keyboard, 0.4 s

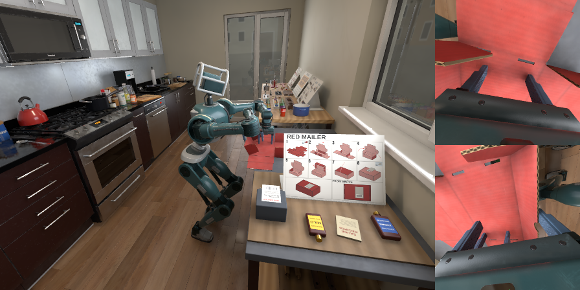R 221 578 1309, 19 98 6, -95 17 25, 110. L 320 634 1387, 0 100 0, 97 0 -23, 79. Base. Camera 648, -2 42 91, 100 6 0

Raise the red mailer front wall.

R> d25 f41 s5 i2 q1 j8
